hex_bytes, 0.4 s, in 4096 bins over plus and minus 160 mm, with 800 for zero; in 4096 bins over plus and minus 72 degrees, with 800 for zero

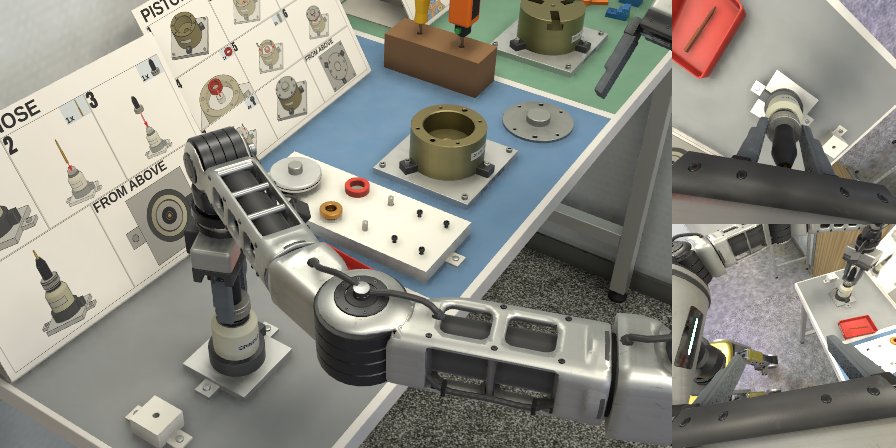R 346 617 945, -52 67 -53, -75 -6 66, 110. L -133 854 891, 0 100 -1, -22 0 -98, 43. Camera 1815, 0 64 77, 100 1 0

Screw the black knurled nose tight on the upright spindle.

8008008008008008000008008008007FF7FCAF1B97
